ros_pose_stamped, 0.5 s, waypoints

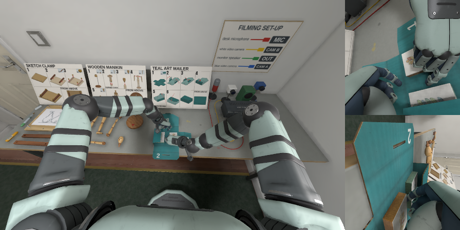R 465 21 8, 64 2 -77, -2 100 1, 49, tips 7 -3 104, 9 81 105, 5 36 62, -8 34 54. L 503 85 31, -17 26 -95, -51 81 31, 41, tips 12 -3 99, 13 -77 99, 5 -37 62, -8 -34 56. Base. Camera 128 4 665, 63 3 -78, 5 -100 0
right_pose: {position: {x: 0.4653, y: 0.0209, z: 0.0083}, orientation: {x: -0.006, y: 0.940, z: 0.010, w: 0.341}}
right_gripper: {position: 0.0489}
right_thumb: {thumb_x: 0.0068, thumb_y: -0.0027, thumb_z: 0.1040}
right_index: {index_x: 0.0093, index_y: 0.0814, index_z: 0.1049}
right_middle: {middle_x: 0.0053, middle_y: 0.0362, middle_z: 0.0617}
right_ring: {ring_x: -0.0081, ring_y: 0.0344, ring_z: 0.0540}
left_pose: {position: {x: 0.5035, y: 0.0848, z: 0.0312}, orientation: {x: 0.274, y: -0.949, z: -0.148, w: 0.045}}
left_gripper: {position: 0.0410}
left_thumb: {thumb_x: 0.0119, thumb_y: -0.0032, thumb_z: 0.0986}
left_index: {index_x: 0.0130, index_y: -0.0767, index_z: 0.0993}
left_middle: {middle_x: 0.0054, middle_y: -0.0368, middle_z: 0.0621}
left_ring: {ring_x: -0.0081, ring_y: -0.0337, ring_z: 0.0558}
base: {forward: 0.0000, left: 0.0000, turn_left: 0.000}

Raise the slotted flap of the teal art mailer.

right_pose: {position: {x: 0.4661, y: 0.0188, z: 0.0009}, orientation: {x: -0.008, y: 0.941, z: 0.004, w: 0.338}}
right_gripper: {position: 0.0476}
right_thumb: {thumb_x: 0.0128, thumb_y: -0.0017, thumb_z: 0.1051}
right_index: {index_x: 0.0125, index_y: 0.0800, index_z: 0.1056}
right_middle: {middle_x: 0.0053, middle_y: 0.0363, middle_z: 0.0619}
right_ring: {ring_x: -0.0081, ring_y: 0.0344, ring_z: 0.0541}
left_pose: {position: {x: 0.5029, y: 0.0868, z: 0.0258}, orientation: {x: 0.267, y: -0.926, z: -0.254, w: 0.077}}
left_gripper: {position: 0.0423}
left_thumb: {thumb_x: 0.0128, thumb_y: -0.0016, thumb_z: 0.0986}
left_middle: {middle_x: 0.0054, middle_y: -0.0368, middle_z: 0.0620}
